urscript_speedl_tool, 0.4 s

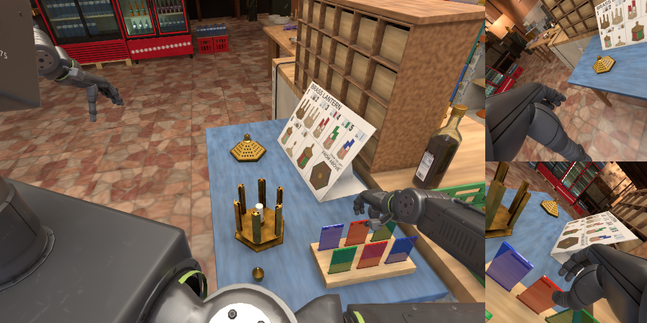R 276 540 459, -2 99 15, -17 -15 97, 23, tips 13 21 104, 20 57 106, 5 57 106, -8 34 56, -18 33 50. L -381 297 655, 0 100 0, -36 0 -93, 81, tips 13 10 103, 18 -89 104, 3 -90 105, -11 -90 102, -24 -88 86. Base. Camera 683, -4 60 80, 100 6 0

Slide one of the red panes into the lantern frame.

speedl(in_tool([-0.001, -0.004, 0.045, -0.01, 0.02, 0.00]), a=5) # right
rq_move(237) # right
set_thumb([0.001, 0.016, -0.005]) # right
set_index([-0.001, -0.006, -0.002]) # right
set_middle([0.000, -0.010, -0.004]) # right
set_ring([0.000, 0.000, -0.003]) # right
set_little([0.000, 0.000, 0.000]) # right
speedl(in_tool([0.000, 0.000, 0.000, 0.00, 0.00, 0.00]), a=5) # left
rq_move(0) # left
set_thumb([0.000, 0.000, 0.000]) # left
set_index([0.000, 0.000, 0.000]) # left
set_middle([0.000, 0.000, 0.000]) # left
set_ring([0.000, 0.000, 0.000]) # left
set_little([0.000, 0.000, 0.000]) # left
set_base([0.000, 0.000, 0.000])
